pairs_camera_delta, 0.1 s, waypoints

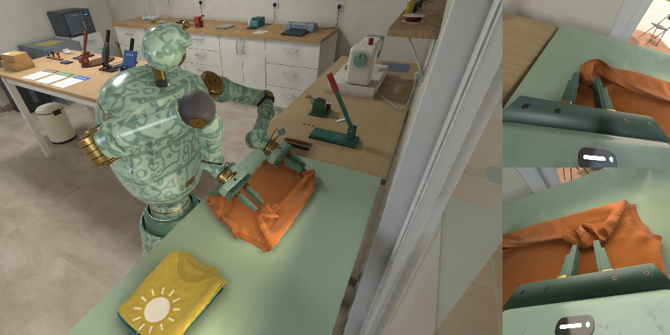R 18 123 947, 72 68 -10, -57 51 -65, 27. L 193 -1 1106, 82 55 -17, -50 53 -69, 25. Base. Camera 1492, -4 -80 -59

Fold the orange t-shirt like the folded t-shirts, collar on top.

R: position x=+1 y=-3 z=-3 rotation rx=+0.8 ry=-1.4 rz=+0.6 | L: position x=+1 y=-3 z=-3 rotation rx=+0.9 ry=-1.3 rz=+0.9 | base forward=+0 left=+0 turn_left=+0.0
